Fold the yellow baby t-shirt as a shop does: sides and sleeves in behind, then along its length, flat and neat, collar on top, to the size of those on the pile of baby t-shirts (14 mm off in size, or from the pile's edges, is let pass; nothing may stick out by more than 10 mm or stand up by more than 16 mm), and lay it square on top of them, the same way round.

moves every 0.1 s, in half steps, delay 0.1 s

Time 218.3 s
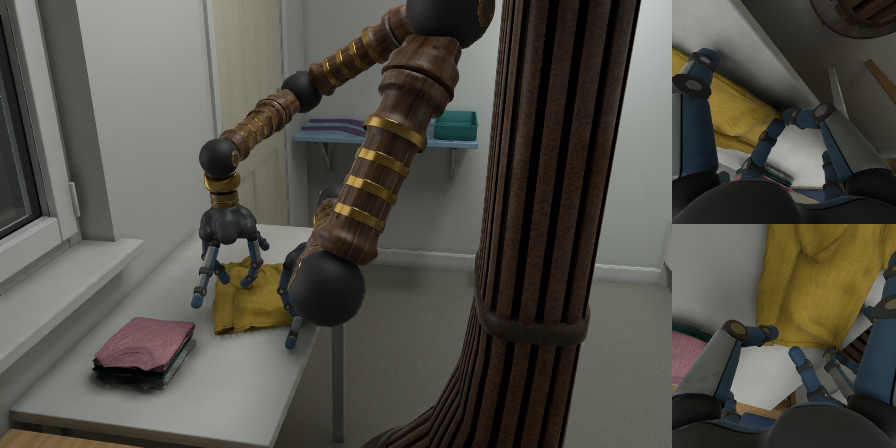C523 R445656546504600499591496460029t500476679i646500658m500524679r354500658e482568641 L481676537470595501595530489000t500511675i616500677m503492673r384500677e500602433

R506488564500526500500
R510492563500526500500e532498550
R516496562502528502500
R520498562503530504500
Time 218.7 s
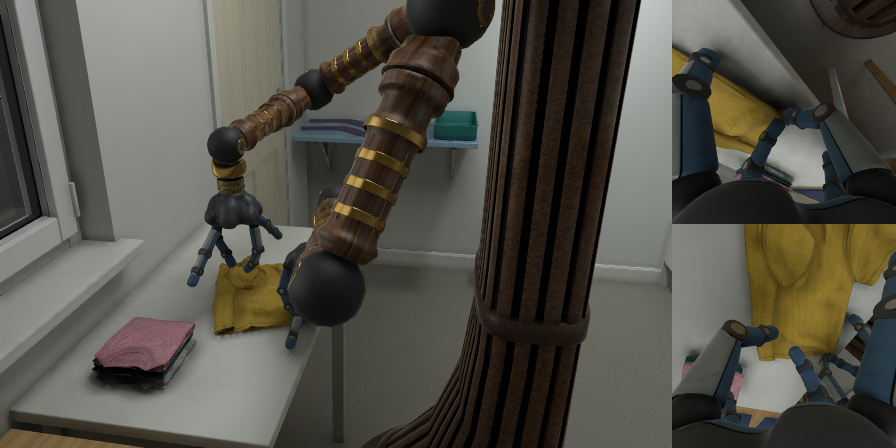C523 R445654560503600499582497442029t500476679i646500658m500524679r354500658e489569653 L481676537470595501595530489000t500511675i616500677m503492673r384500677e500602433

R528500564503532504500
R536500565503532504500
R542502564503532504500
R544502562501534506500
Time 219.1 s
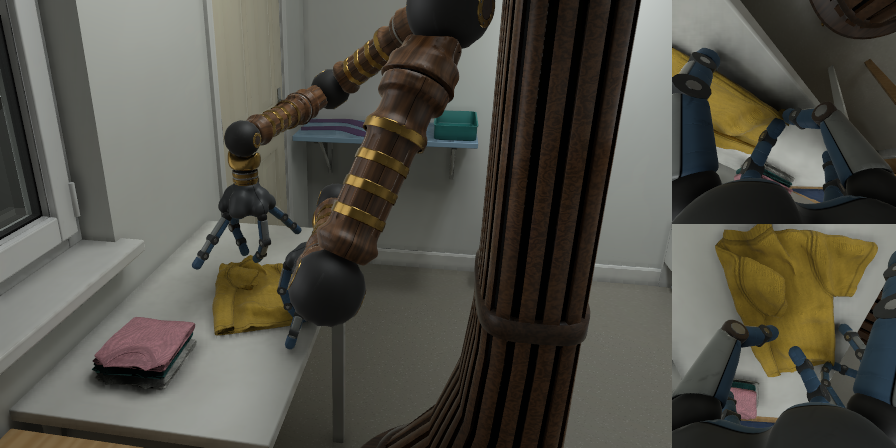C523 R451654574500600500566500424029t500476679i646500658m500524679r354500658e501571665 L481676537470595501595530489000t500511675i616500677m503492673r384500677e500602433

R548504559501534506500
R549504555501534506500
R548506549501534506500
R545506542501532506500
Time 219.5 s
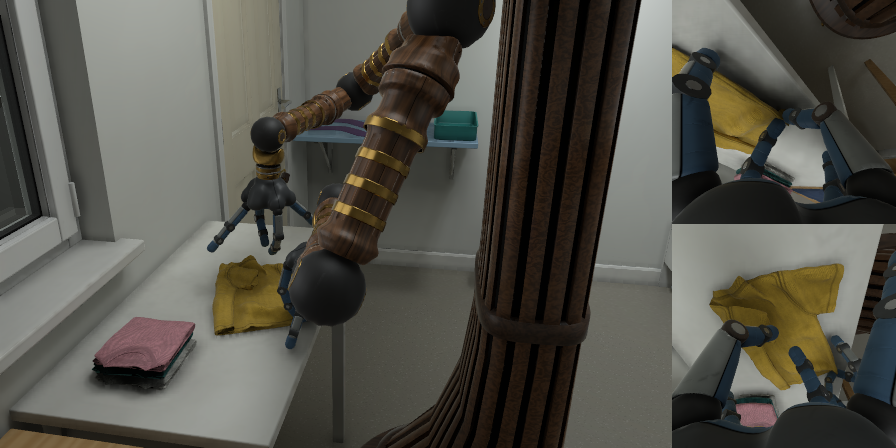C523 R461654588495600500543502410029t500476679i646500658m500524679r354500658e519575676 L481676537470595501595530489000t500511675i616500677m503492673r384500677e500602433

R541506532501530506500
R536506525501528504500
R533510517501526504500
R530512514499524504500
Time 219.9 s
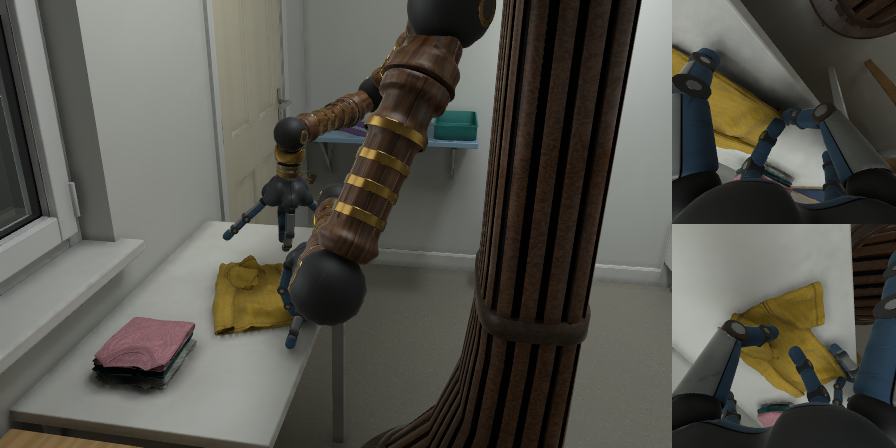C523 R469656596490600502521504402029t500476679i646500658m500524679r354500658e534578681 L481676537470595501595530489000t500511675i616500677m503492673r384500677e500602433

R526514512499522504500
R526514512499520504500
R526518510499518504500
R524518509499518504500
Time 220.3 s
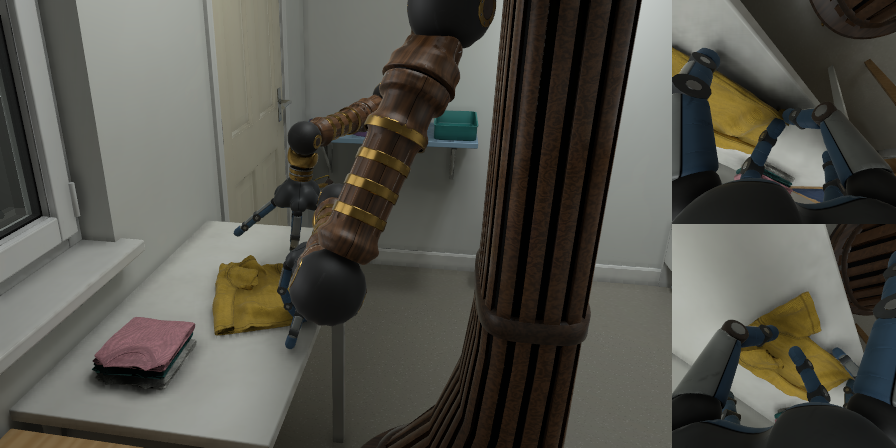C523 R475659599487599502503503400029t500476679i646500658m500524679r354500658e544581682 L481676537470595501595530489000t500511675i616500677m503492673r384500677e500602433

R521518505501518504500
R519518505500516502500
R517518504498514502500
R516516502499512504500
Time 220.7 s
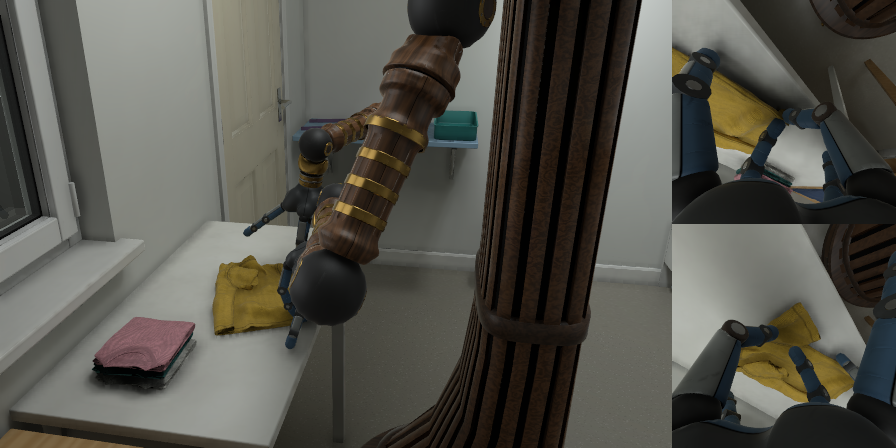C523 R480664601485599503490502401029t500476679i646500658m500524679r354500658e552584681 L481676537470595501595530489000t500511675i616500677m503492673r384500677e500602433

R516514500499512504500
R512512500498510502500
R508508499
hold
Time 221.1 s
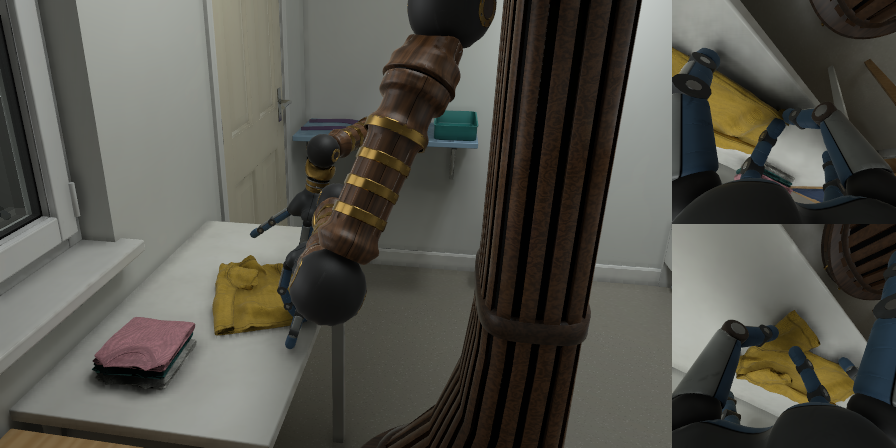C523 R482667601483598503481500402029t500476679i646500658m500524679r354500658e558586680 L481676537470595501595530489000t500511675i616500677m503492673r384500677e500602433

L502500498
hold
hold
R502504500
R500512500
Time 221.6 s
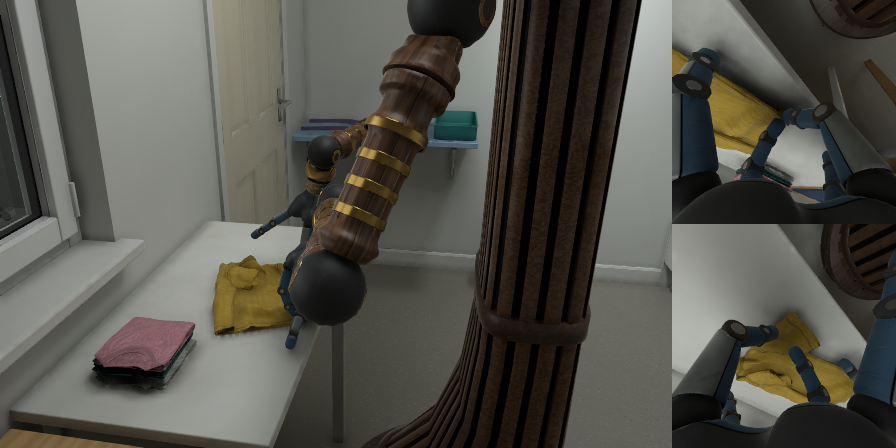C523 R483668601483598503481500402029t500476679i646500658m500524679r354500658e558586680 L481676537470595501595530489000t500511675i616500677m503492673r384500677e500602433

R500518498
R502522498
R501522496
R499520496e502510490
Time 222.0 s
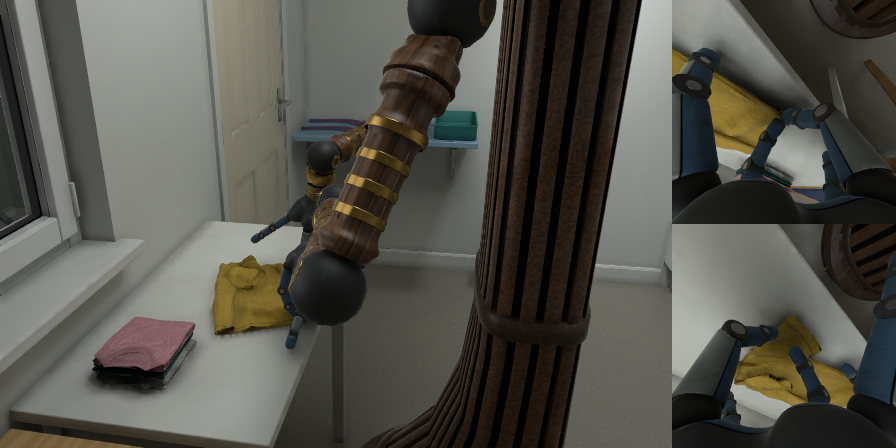C523 R482671601483598503481500402029t500476679i646500658m500524679r354500658e558586680 L481676537470595501595530489000t500511675i616500677m503492673r384500677e500602433

R500518498
R502514498
hold
hold
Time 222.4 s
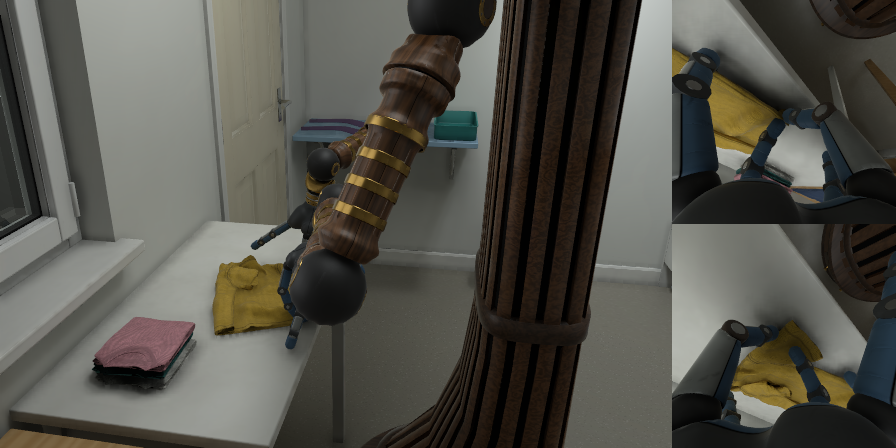C523 R482676601483598503481500402029t500476679i646500658m500524679r354500658e558588678 L481676537470595501595530489000t500511675i616500677m503492673r384500677e500602433

R500500500
hold
hold
R502500498
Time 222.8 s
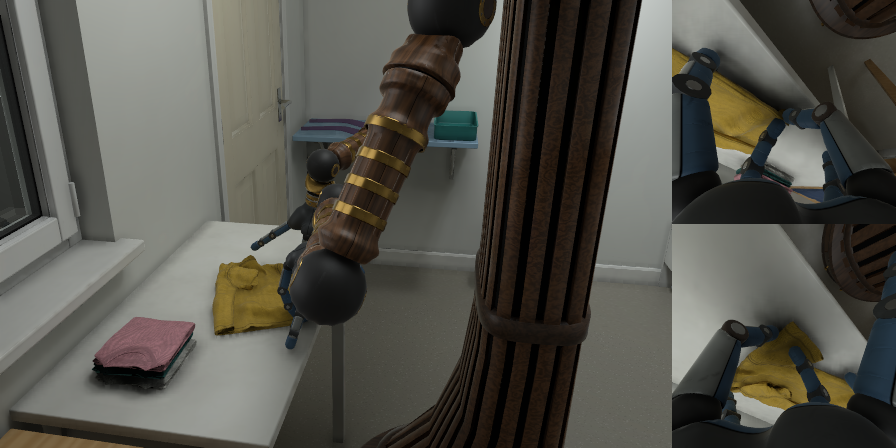C523 R482676601483598503481500402029t500476679i646500658m500524679r354500658e558588678 L481676537470595501595530489000t500511675i616500677m503492673r384500677e500602433

R502502498
R502502500
R502502500
R502502500
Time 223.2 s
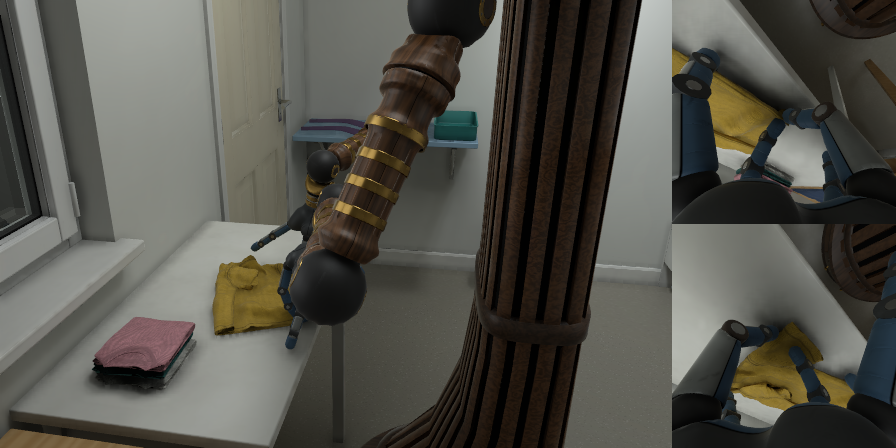C523 R482677601483598503481500402029t500476679i646500658m500524679r354500658e558588678 L481676537470595501595530489000t500511675i616500677m503492673r384500677e500602433

R500502498m500499500
R499504496t500504498i498500502m500494497r502500501
Rt500509496i493500506m500487494r505500504
R501502496t500515492i493500506m500479488r508500506
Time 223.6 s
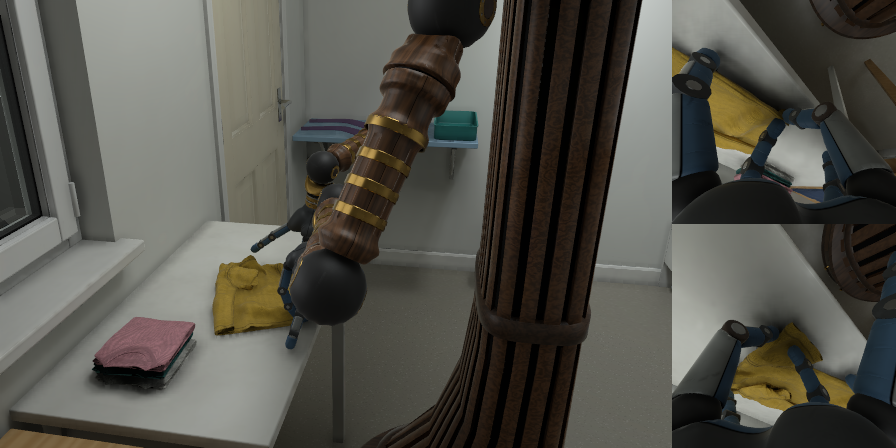C523 R482677601483598503481500402022t500478678i645500658m500520677r356500659e558588678 L481676537470595501595530489000t500511675i616500677m503492673r384500677e500602433

R501500494t500519489i492500506m500473483r508500506
R501500494t500516490i492500506m500478484r508500506
R499502496i492500506m500482487r508500505
R499502496i492500505r508500505
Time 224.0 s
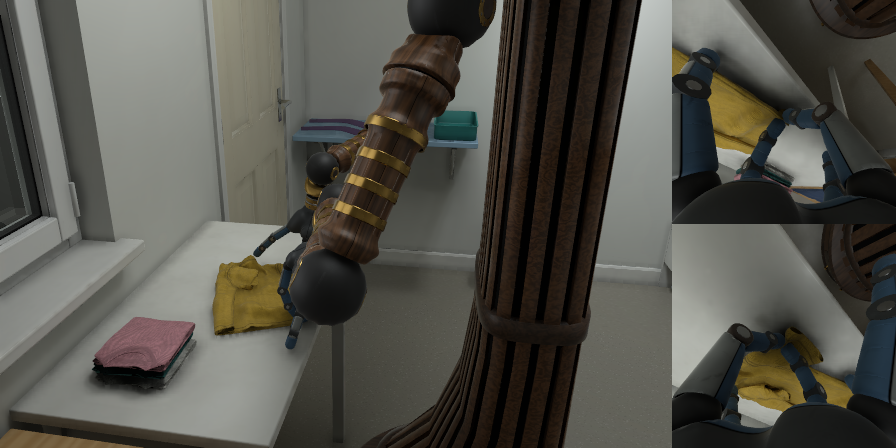C523 R482678600483598503481500402000t500489672i635500666m500507670r365500666e558589677 L481676537470595501595530489000t500511675i616500677m503492673r384500677e500602433

R499502494t500513492i492500505m500481487r508500505
R499504494i492500505m500481487r508500505
R501504496t500515491i492500505m500480487r508500504
R501504496i493500503m500480486r508500504
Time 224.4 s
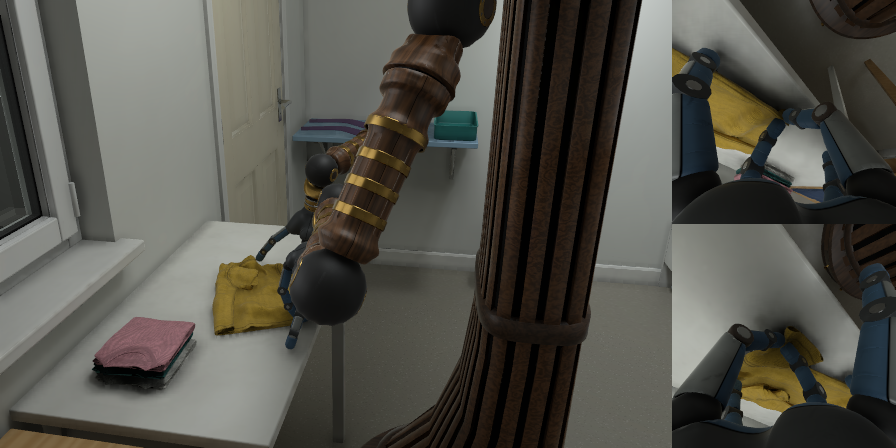C523 R481679599483598504481500402000t500488673i625500673m500506671r375500672e557589676 L481676537470595501595530489000t500511675i616500677m503492673r384500677e500602433

R501504494t500516490i496500502r507500504
Ri497500501m500479485
Ri496500502r503500502
Rr502500501
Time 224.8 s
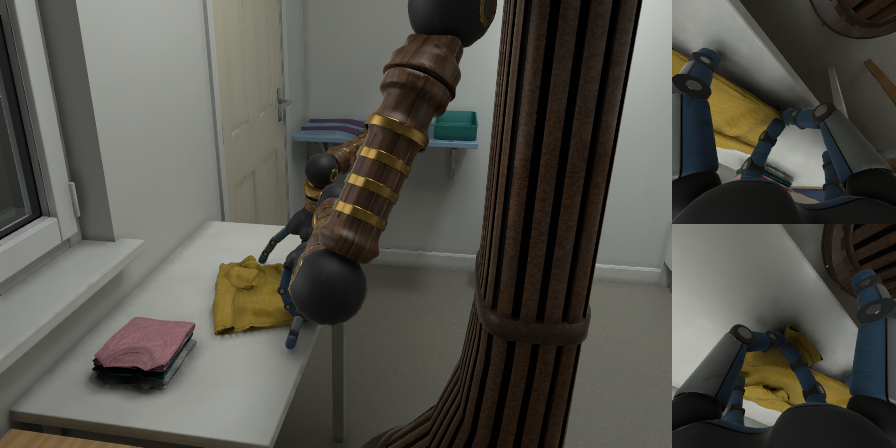C523 R481678599483598504481501402000t500489674i619500676m500507672r383500676e557590676 L481676537470595501595530489000t500511675i616500677m503492673r384500677e500602433

R502504498
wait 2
R502498498
R502496498500502500500
R502494500
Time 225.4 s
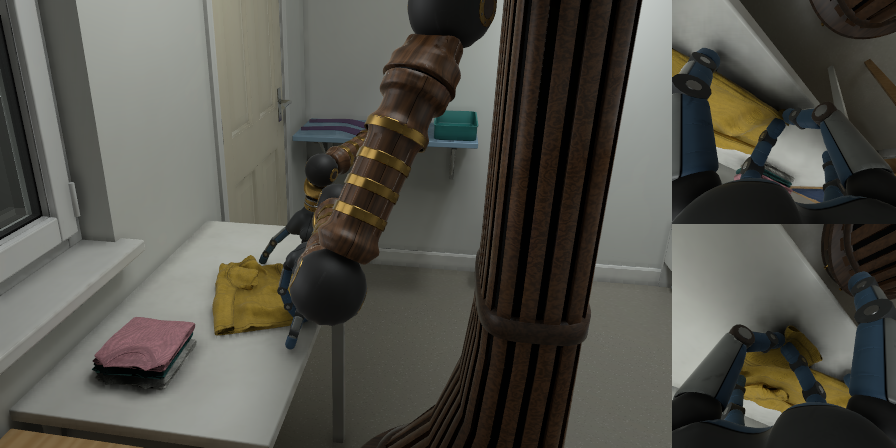C523 R481678599483598504481500402000t500488674i616500677m500507672r384500677e556590676 L481676537470595501595530489000t500511675i616500677m503492673r384500677e500602433

R502490500498502500500t500511493i498500500m500485489r502500501
R502488500498504500500t500506497i497500501m500492495r504500502
R504488499498504502500t500503499m500496498r503500501
R506492499498504502500t500504498r501500500
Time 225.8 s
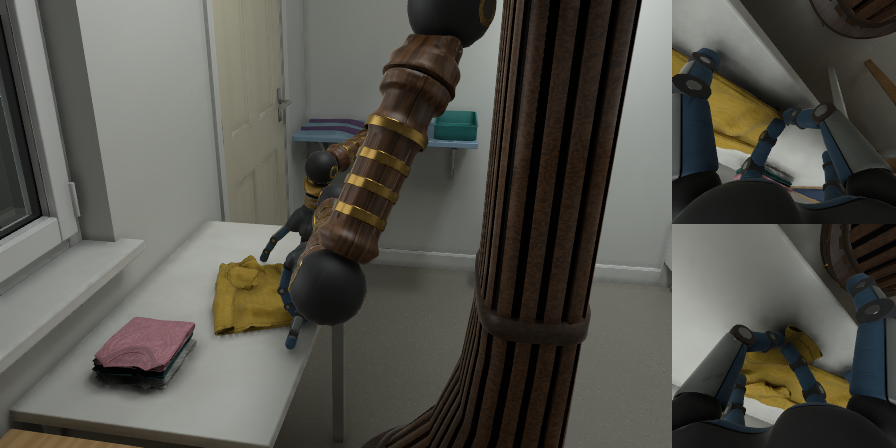C523 R481676599483598503478500402000t500488675i614500678m500507672r387500678e557589676 L481676537470595501595530489000t500511675i616500677m503492673r384500677e500602433

R508494499500506500500i501500500m500495497r498500499
R510496498500508500500
R514496500498508500500i501500499
R518496499498508500500i501500499
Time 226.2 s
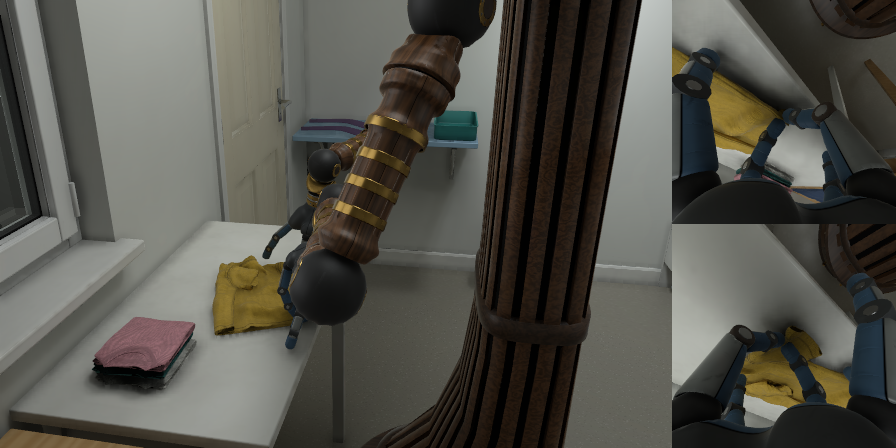C523 R483675599483598503473499404000t500488675i614500678m500507673r386500678e559590676 L481676537470595501595530489000t500511675i616500677m503492673r384500677e500602433

R520496499498508500500
R520496499500508500500
R520498499500508500500
R518500499498508500500
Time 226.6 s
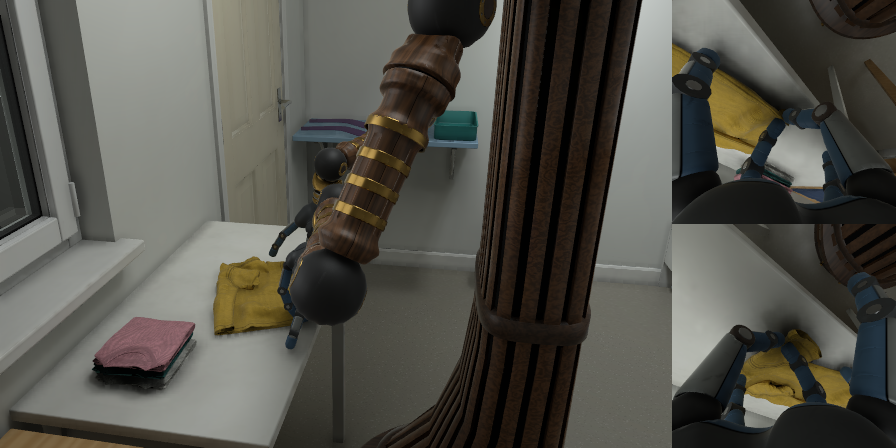C523 R487675599483598503468497405000t500488675i615500677m500507673r386500678e563590677 L481676537470595501595530489000t500511675i616500677m503492673r384500677e500602433

R516498500498506500500
R510498498500504500500
hold
hold
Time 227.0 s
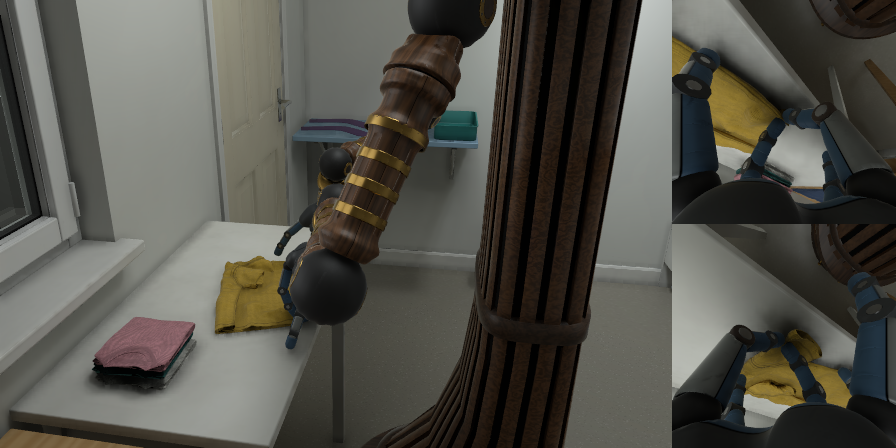C523 R489675599482598503464497407000t500488675i615500677m500507673r386500678e566590677 L481676537470595501595530489000t500511675i616500677m503492673r384500677e500602433

hold
hold
R502500498
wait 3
R502494498498504500500 L502496498
R502490498496506499500 L502496498502498498500
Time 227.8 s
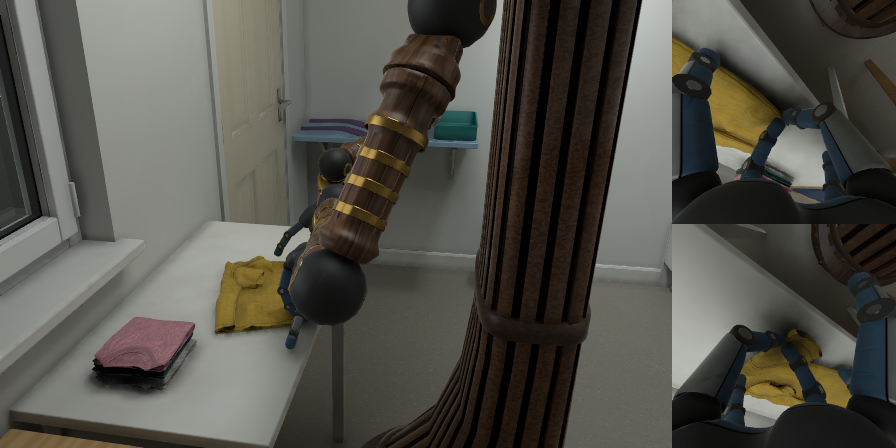C523 R489675599483598503463497407000t500488675i615500677m500507673r386500678e566590676 L481676537470595501595530489000t500511675i616500677m503492673r384500677e500602433

R502488500496508499500e513506494 L500496500501498496500
R500488500498510500500 L500494500501498496500
R498486500498512500500 L502494498
R496484501496512499500 L500494498502498498500
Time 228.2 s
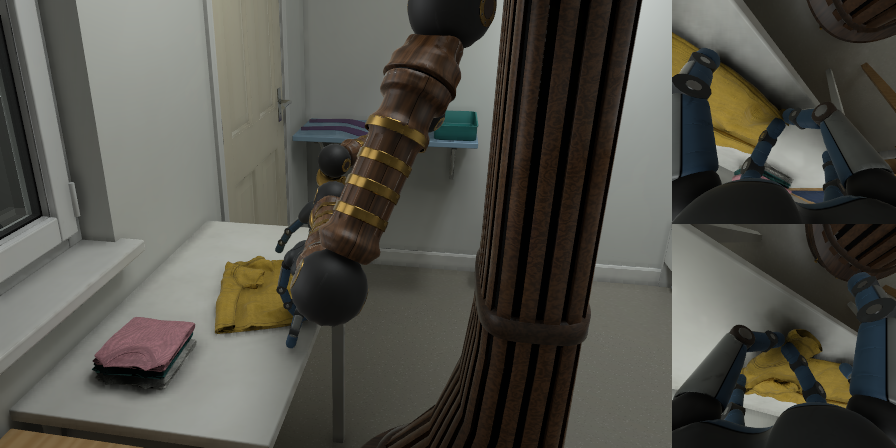C523 R489672599483599502457494410000t500488675i615500677m500507673r386500678e569591675 L481675537472596501596528491000t500511675i616500677m503492673r384500677e500602433

R496484499496512499500 L498494498501496496500
R496484499496514499500 L498494498501496496500
R496484499496516499500 L500494498501498496500
R494484499496516499500 L499494496501498496500
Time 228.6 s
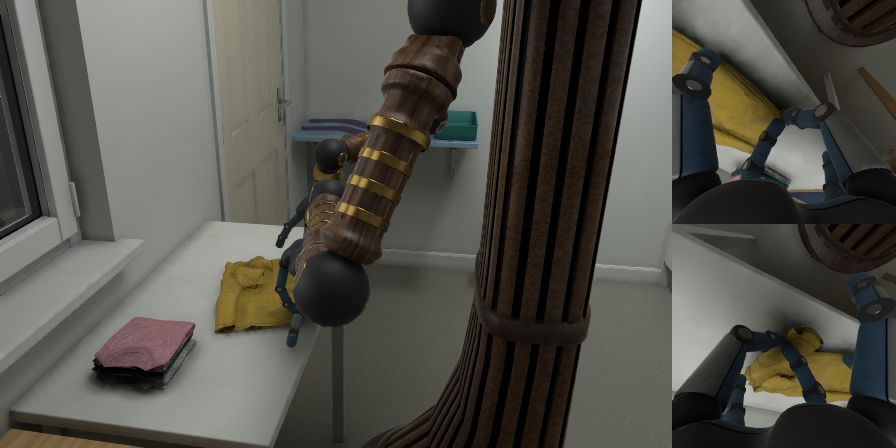C523 R488669599485599500448492415000t500488675i615500677m500507673r386500678e570592674 L480674537475597501597525493000t500511675i616500677m503492673r384500677e501602432

R492484499496516499500 L497492496501496496500
R492484499496518499500 L498492498501496496500
R491482497498520498500e491508491 L498492498499496496500
R490482498497520496500e476500502 L496494499499496496500
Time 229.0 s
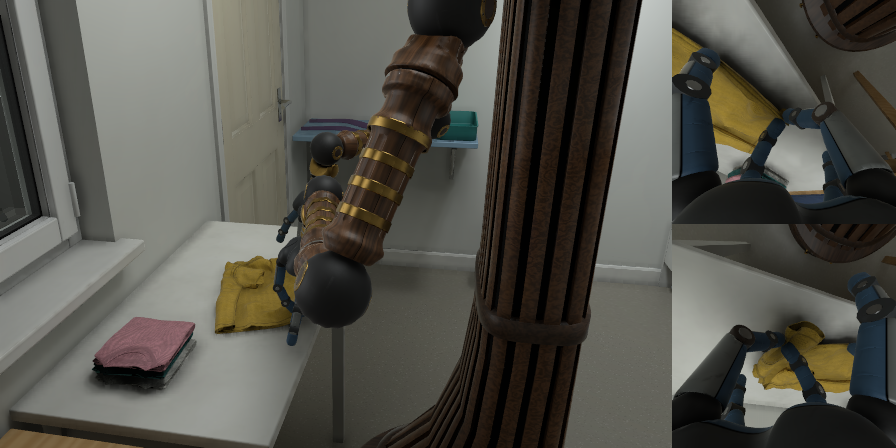C523 R486666599486599498437490423000t500488675i615500677m500507673r386500678e572595671 L480672537478598502598522496000t500511675i616500677m503492673r384500677e501602432

R486480498497520496500t500507496m500491495r499500499e479504495 L496494499501496494500
R484480498498522498500t500510494m500488492 L493492497501494494500
R481480495498524498500t500509495i499500500m500489493 L491490497501494494500
R479480495497526496500t500506497i499500501m500493496r501500501 L491490497501496494500
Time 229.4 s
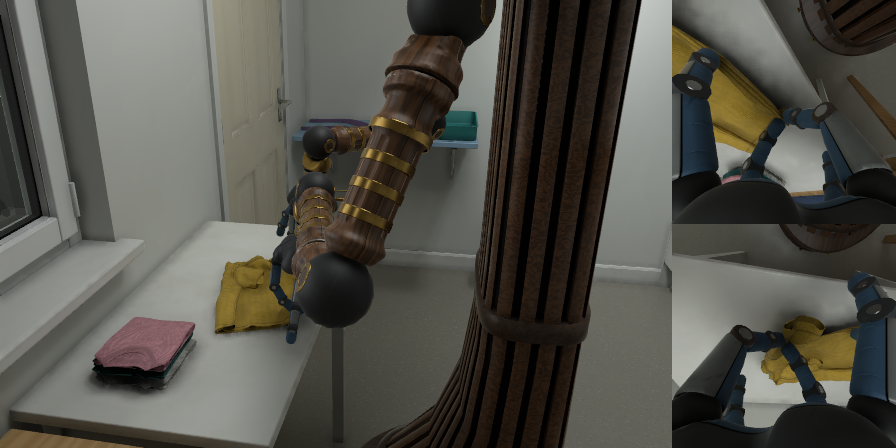C523 R482662599488599498425490435000t500488675i615500677m500507673r385500677e569596669 L478671537483599501599517500000t500511675i616500677m503492673r384500677e502602432

R475480498497526496500r501500501 L490492498501496494500
R473482498500526498500t500509495m500489493 L490494498501494494500
R475484496500526498500t500511493i501500500m500485490r499500500 L490494498499494494500
R475486496497528496500t500509495i500500499m500488493r500500499 L490494498499494494500
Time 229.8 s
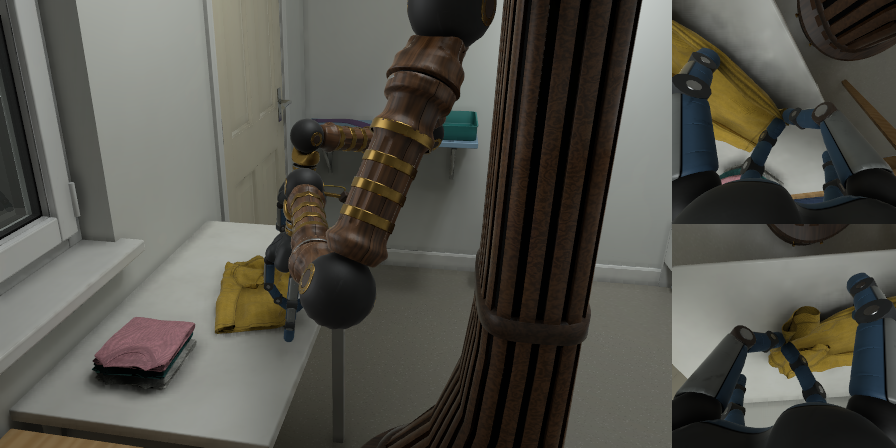C523 R477658598490600499413491451000t500489675i615500678m500507673r386500678e566602662 L476669536488599501599512504000t500511675i616500677m503492673r384500677e503603433

R475490496499528496500t500511493m500485490 L490494498501494494500
R475492496499526496500t500509495m500488493 L490496498501494494500
R473490496499526496500t500512493i501500500m500485490r499500500e478528447 L490498498499496494500
R473492498501526494500t500507496i499500501m500492495r501500501e474526447 L490498498499496494500
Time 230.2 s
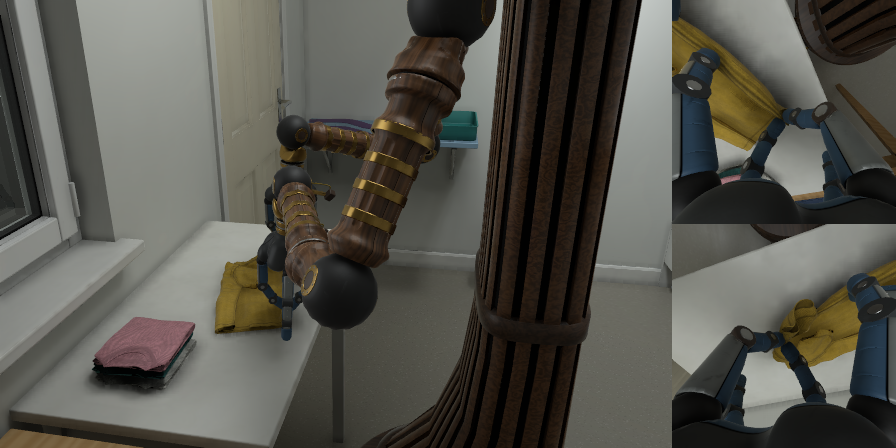C523 R471656597494600499405494471000t500488676i614500677m500507673r386500677e562608653 L474668536493600501599507508000t500511675i616500677m503492673r384500677e504604434

R475494498501526494500i500500501m500491495r500500501e465514467 L490496498501494494500
R475494496501526494500t500506497m500493496e458502488 L488498498501494494500
R473494496499528496500t500507496i501500500m500491495r499500500e457496498 L488498498499494494500
R473496498500528498500t500510494m500487492e460492504 L490498500499494494500
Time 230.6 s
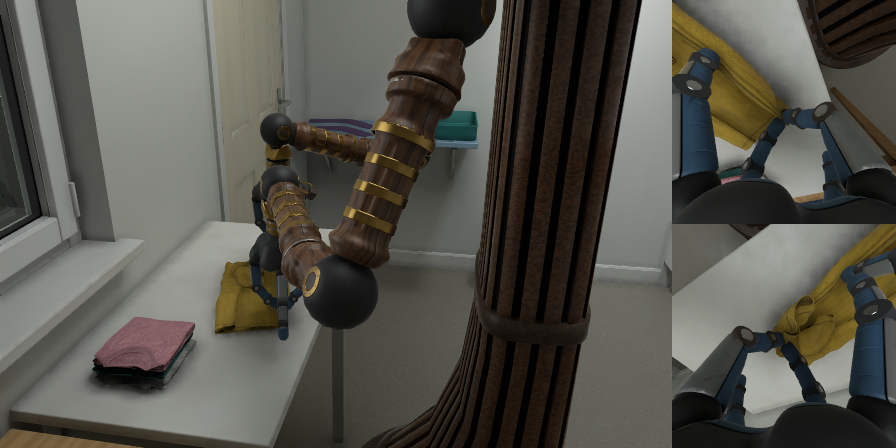C523 R465654597499600500400499491000t500488676i615500678m500507674r385500678e555611645 L471668536498600501599502512000t500511675i616500677m503492673r384500677e504605436

R475500498502528498500t500513492m500484489e461490508 L492500499499494494500
R477502495502528498500t500515490m500481486e463488510 L490500498499494494500m497523483
R475504498500530498500t500517488m500478483e465488509 L490502498501496496500
R475506498500530498500t500519487m500475481e465488511 L490502498501496496500
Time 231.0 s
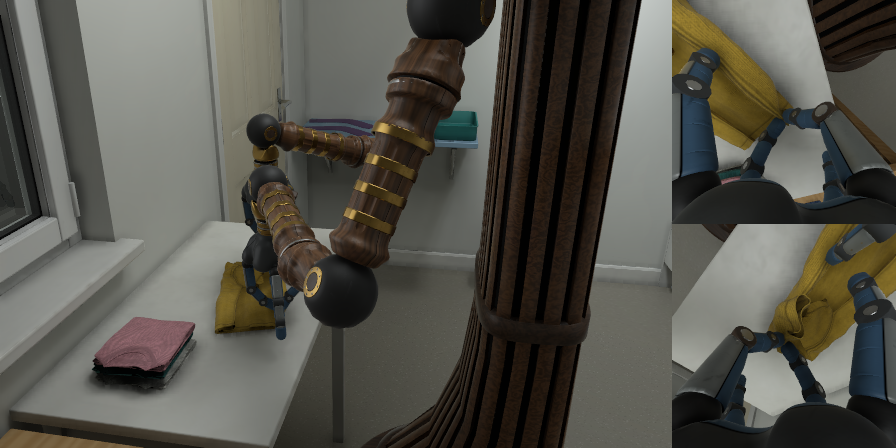C523 R459655596502600500401502513000t500489676i615500678m500507674r385500677e547609646 L468668535503600500599497516000t500511675i616500677m503492673r384500677e504606439

R477508495502528500500e467486511 L490504498499494494500
R477510497502528500500e469484511 L490504500499494494500
R479512497500528500500t500519487e472484512 L492504499501496496500
R479512497500528500500e474486512 L491506497502496498500
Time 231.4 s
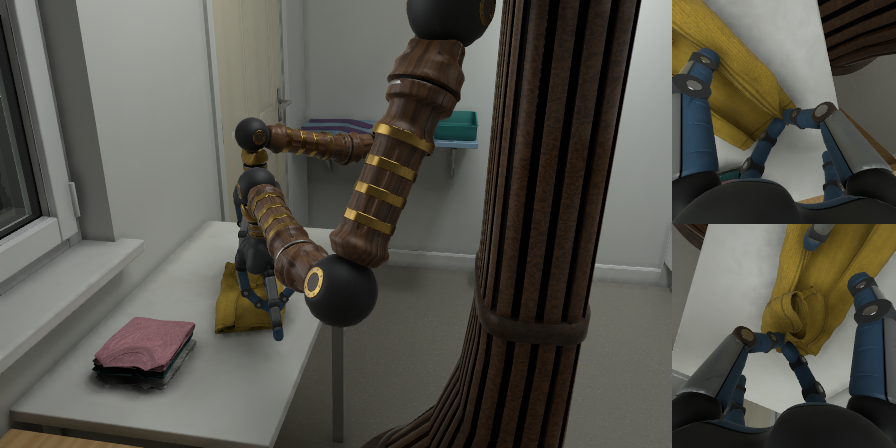C523 R454657596504600501406503535000t500489676i615500678m500507674r385500677e539606648 L466669535507600500598493520000t500511675i616500677m503492673r384500677e504607441

R482510499500526500500e480494501 L491504497502494498500
R485510496500522502500 L494504499499496496500
R488510498500520502500 L496504499499496496500
R488510498500520502500 L496502499502496498500
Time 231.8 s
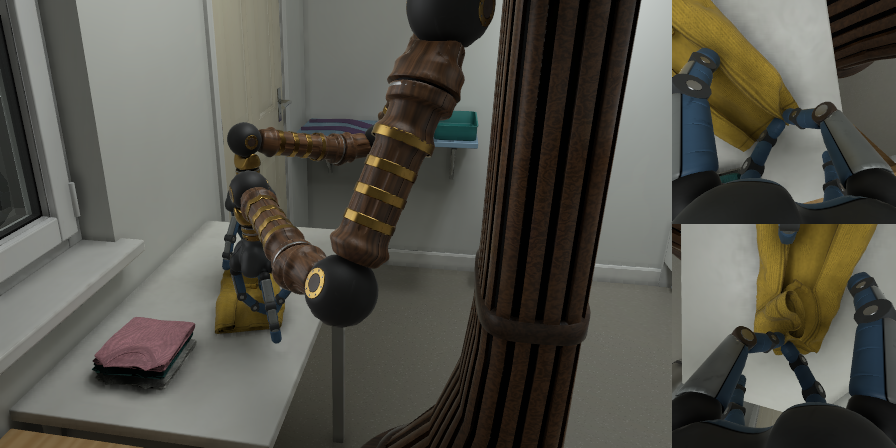C523 R449660595504600501415503552000t500489676i615500678m500507674r385500677e535605648 L464671535510600501597490523000t500511675i616500677m503492673r384500677e505608442

R490512500500520502500t500517488i499500500m500478483 L496502499502496498500
R490512500500520500500t500515490m500481486r501500500 L496504499
R491512497500518500500t500513492m500484489 L496504499500496498500
R491512497502516502500t500509495i499500500m500489493r501500500 L496504499
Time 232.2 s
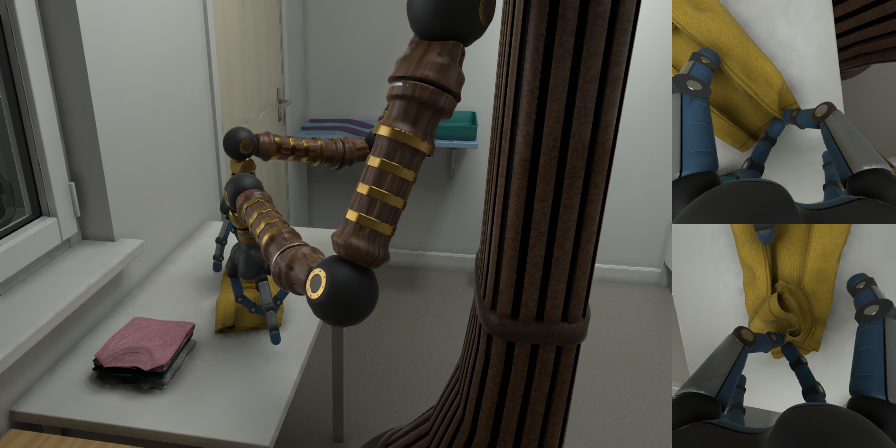C523 R447663595504600500424503564000t500489676i614500678m500507674r385500678e535607644 L463672535512599502596488525000t500511675i616500677m503492673r384500677e505608442

R492510499502514502500t500506497m500492496 L498502500502498498500
R494510499500514500500i501500500 L500502500502498498500
R496510499500512502500t500507496r499500500 L500502498
R496510499500512502500 L498502498500498500500
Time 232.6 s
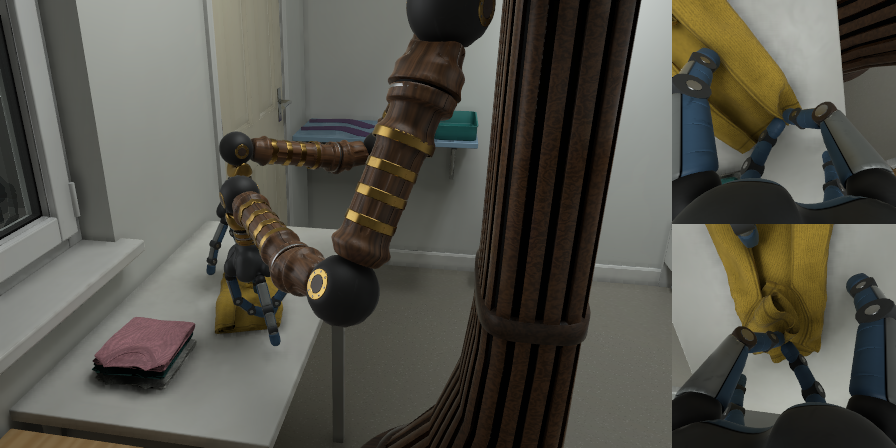C523 R444665595504600500431503573000t500488677i615500678m500507674r386500678e534608641 L462672535513599503595486527000t500511675i616500677m503492672r384500677e505609443

R496510499500510502500 L498502498500496500500
R498508498500508500500e492498499
R500504500502506500500
L502500500
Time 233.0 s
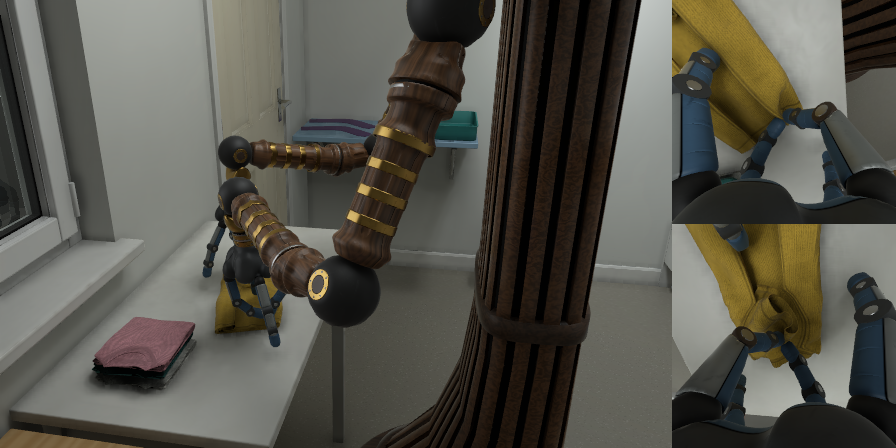C523 R443668595504600500437502578000t500488677i615500678m500507674r385500678e534609640 L461673535514599503595486529000t500511675i616500677m503492672r384500677e506609444

Ri500500499
hold
hold
R500500500i501500500 L500500498502500500500
R498502500498502500500
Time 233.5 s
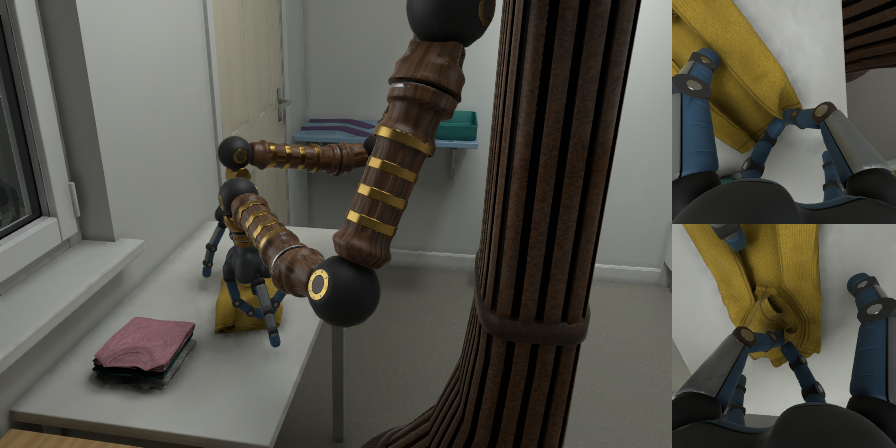C523 R443668595503600501437502578000t500488677i615500677m500507674r385500678e534609640 L461673535514599503595486529000t500511675i616500677m503492672r384500677e506609443

R496504501498504500500 L498500498502500498500
R496504499500504500500 L498500498
R496504499500504500500 L498500498500498498500
R496506501500504500500 L496502499
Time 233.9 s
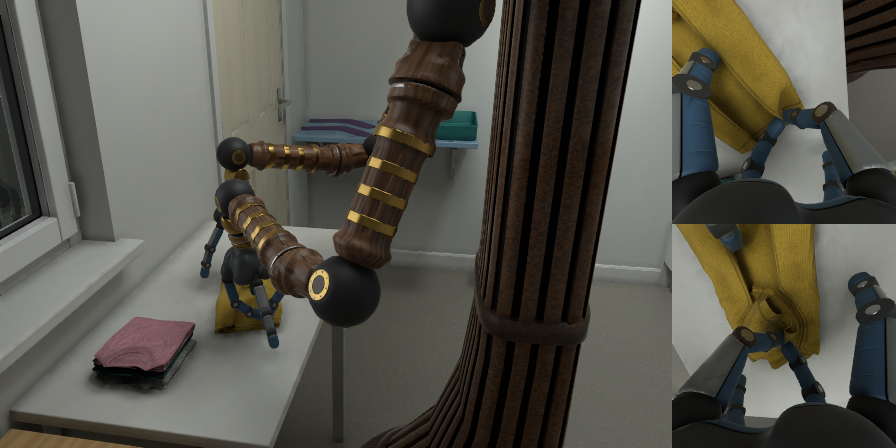C523 R442669595504600500439502579000t500488677i616500677m500507674r385500678e534609639 L461673534515599504595485529000t500511675i616500677m503492672r384500677e506609443

R496506501500504502500 L496502499502498498500
R496504501500506502500 L498502498
R496504501 L498500498
R496504499500504500500 L498500498502500500500
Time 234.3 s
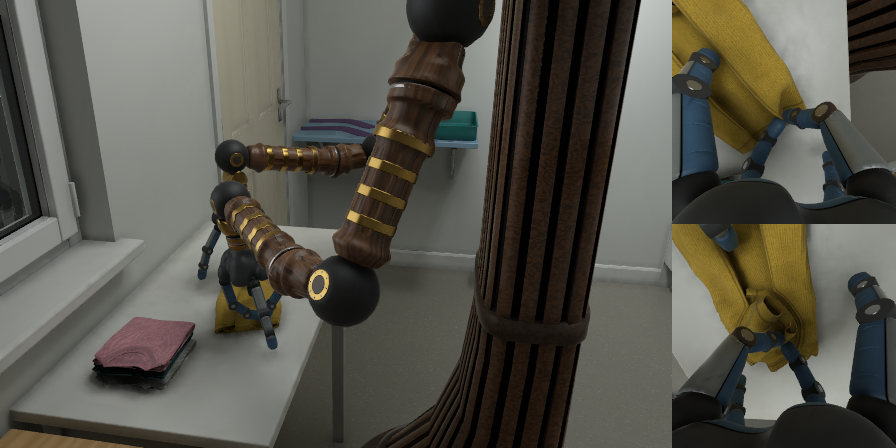C523 R441670595503600500442502581000t500488677i616500677m500507674r385500678e533609638 L460674534516599505594483530000t500511675i616500677m503492672r384500677e506609444

R498504498500504500500 L498500498502500498500
R498504500 L498500498
hold
hold
